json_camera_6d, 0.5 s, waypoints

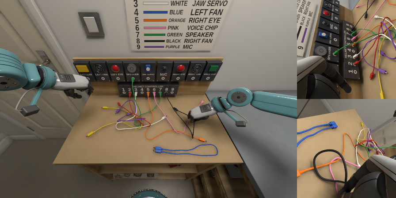R 226 112 529, 1 56 83, -100 -1 1, 0, tips 12 44 124, 17 50 125, 5 36 71. L -267 -19 431, -24 38 89, -81 42 -40, 11, tips 14 -29 124, 15 -65 125, 6 -43 74. Base. Head 0 46. Camera 494, 0 -70 -72
{"right": {"position": [0.226, 0.112, 0.529], "rotation": [-0.012, 0.829, -0.558, -1.000, -0.006, 0.013], "gripper": 0.000, "thumb": [0.012, 0.044, 0.124], "index": [0.017, 0.050, 0.125], "middle": [0.005, 0.036, 0.071]}, "left": {"position": [-0.267, -0.019, 0.431], "rotation": [0.530, 0.823, -0.206, -0.813, 0.423, -0.401], "gripper": 0.011, "thumb": [0.014, -0.029, 0.124], "index": [0.015, -0.065, 0.125], "middle": [0.006, -0.043, 0.074]}, "base": [0.000, 0.000, 0.000], "head": [0.000, 0.801]}

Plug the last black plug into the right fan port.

{"right": {"position": [0.263, 0.111, 0.532], "rotation": [0.260, 0.805, -0.534, -0.964, 0.189, -0.185], "gripper": 0.000, "thumb": [0.019, 0.071, 0.111], "index": [0.021, 0.026, 0.113], "middle": [0.005, 0.036, 0.072]}, "left": {"position": [-0.267, -0.019, 0.431], "rotation": [0.530, 0.823, -0.206, -0.812, 0.423, -0.402], "gripper": 0.011, "thumb": [0.015, -0.028, 0.124], "index": [0.015, -0.065, 0.125], "middle": [0.006, -0.043, 0.074]}, "base": [0.000, 0.000, 0.000], "head": [0.002, 0.801]}
